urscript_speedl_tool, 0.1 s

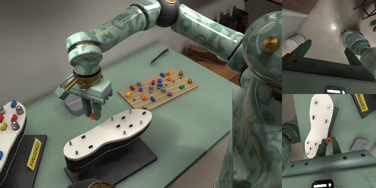R -123 573 572, 1 100 0, -90 1 43, 20. L 42 487 -127, 0 100 0, 23 0 97, 110. Base. Camera 787, 1 66 75, 100 -2 0

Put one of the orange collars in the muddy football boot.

speedl(in_tool([0.212, 0.053, 0.014, 0.01, 0.00, -0.29]), a=5) # right
rq_move(255) # right
speedl(in_tool([0.000, 0.000, 0.000, 0.00, 0.00, 0.00]), a=5) # left
rq_move(0) # left
set_base([0.000, 0.000, 0.00])
